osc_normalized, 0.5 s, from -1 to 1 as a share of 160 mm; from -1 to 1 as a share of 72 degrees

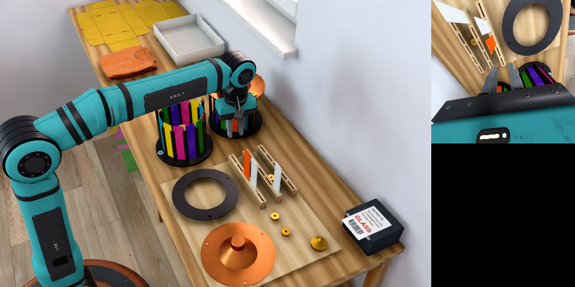R 658 -17 214, 0 1 -100, -96 28 0, 24. Camera 84 -806 1072, 39 62 -68, 83 -56 -3

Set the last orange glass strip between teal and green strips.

[0.031, -0.127, -0.303, 0.001, 0.001, 0.036, 0.56]
